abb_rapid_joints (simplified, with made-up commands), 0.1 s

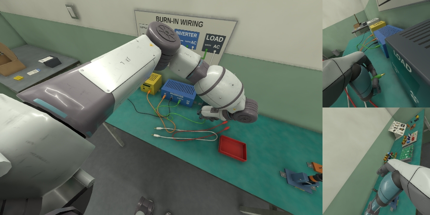R joints -7 9 70 144 71 -58 70, 361 -540 302, 87 45 -19, 43 -89 -13, 119, tips 21 -14 152, 30 130 154, 6 130 155. L joints 115 4 -119 91 -98 99 4, 660 -52 39, 18 1 -98, 5 -100 0, 0, tips 26 -45 132, 27 -70 135, 9 -56 79. Torso joints 468. Base. Head 26 51. Camera 191 33 623, 57 28 -77, 44 -90 0
T_ROB_R: MoveAbsJ [-6.5,9.5,70.0,144.2,70.7,-58.4,69.7], v10, fine, tool0;
T_ROB_R: g_MoveTo 119.0;
T_ROB_R: Set_thumb [21.3,-13.6,151.9];
T_ROB_R: Set_index [29.9,129.6,153.6];
T_ROB_R: Set_middle [5.7,130.2,154.5];
T_ROB_L: MoveAbsJ [115.5,3.9,-118.7,90.6,-97.9,98.7,3.8], v10, fine, tool0;
T_ROB_L: g_MoveTo 0.0;
T_ROB_L: Set_thumb [25.7,-44.7,132.3];
T_ROB_L: Set_index [27.2,-69.7,134.8];
T_ROB_L: Set_middle [8.9,-56.3,78.7];
Set_torso [468.3];
Set_base [0.0,0.0,0.0];
Set_head [25.9,50.7];

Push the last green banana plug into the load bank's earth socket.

T_ROB_R: Set_thumb [21.2,-13.5,151.9];
T_ROB_L: MoveAbsJ [115.3,3.6,-119.3,88.3,-99.4,97.5,0.2], v150, fine, tool0;
T_ROB_L: Set_thumb [29.9,-65.7,120.7];
T_ROB_L: Set_index [31.2,-51.4,123.4];
T_ROB_L: Set_middle [9.0,-56.4,78.6];
